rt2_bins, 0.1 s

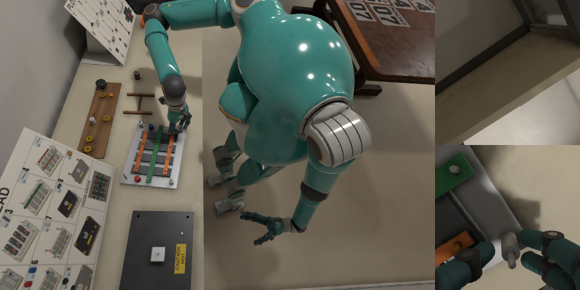R 295 -96 803, -6 -2 -100, -77 -64 6, 22, tips 0 -20 146, 12 19 146, -12 19 146. L 102 323 610, 97 -19 14, 7 81 58, 126, tips 0 75 145, 12 -74 147, -12 -74 147. Base. Camera 381 390 1544, -24 -44 -86, -95 29 12

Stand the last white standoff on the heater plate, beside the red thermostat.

0 128 128 132 128 128 128 211 128 128 128 128 128 128 128 128 128 128 128 128 128 128 128 0 128 128 128 128 128 128 128 128 128 128 128 128
